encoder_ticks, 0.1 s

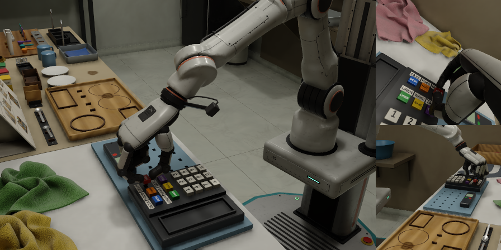R joints 0 18 93 -25 39 14, 741 -5 71, 1 1 -100, 97 -24 0, 3, tips 24 49 155, 26 82 157, 9 64 89, -15 61 80, -31 59 73. Torso joints 324. Camera 1193 679 655, -57 -67 -47, -77 64 2
2043,2250,3104,1765,2493,2206,3,24,49,155,26,82,157,9,64,89,-15,61,80,-31,59,73,324

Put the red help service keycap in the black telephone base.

2039,2252,3103,1749,2498,2229,0,25,56,152,27,76,155,9,63,90,-15,61,79,-30,59,73,324
